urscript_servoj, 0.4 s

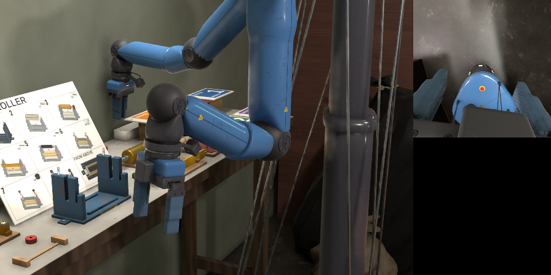R joints 31 39 55 1 -88 -10, 596 -518 93, 10 -4 -99, -35 -94 0, 18. L joints 52 -8 128 1 -113 -6, 277 457 136, 10 10 -99, 71 -70 0, 94. Torso joints 769. Camera 38 1598 624, 12 -96 -27, -99 -12 0
servoj([0.5356, 0.6747, 0.9572, 0.0146, -1.5286, -0.1763]) # right
rq_move(207) # right
servoj([0.8997, -0.1344, 2.2365, 0.0205, -1.9635, -0.1016]) # left
rq_move(0) # left
set_torso([0.769])

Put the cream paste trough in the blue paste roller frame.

servoj([0.5307, 0.7153, 0.7630, 0.0142, -1.3753, -0.1724]) # right
